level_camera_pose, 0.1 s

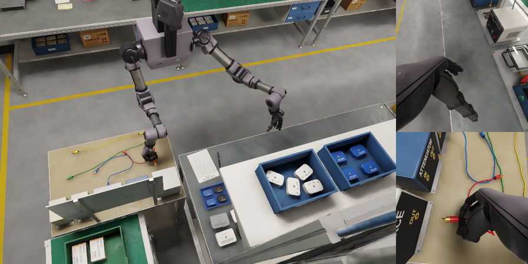R -149 1506 686, 53 82 -22, -84 54 -2, 0, tips 15 37 109, 21 51 110, 5 45 62, -12 43 56, -28 40 50. L 609 1336 857, -16 83 -53, -80 -42 -43, 96, tips 15 12 123, 26 -106 124, 5 -106 125, -16 -106 122, -40 -102 103. Base. Camera 1561, 8 85 52, 100 -9 0
R463877421553582478416554498000t500500500i500500500m500500500r500500500l500500500 L652834464484583447420458457096t500500500i500500500m500500500r500500500l500500500 B500500500

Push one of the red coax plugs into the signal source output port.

R466879416544586475412547507000t503518490i499484489
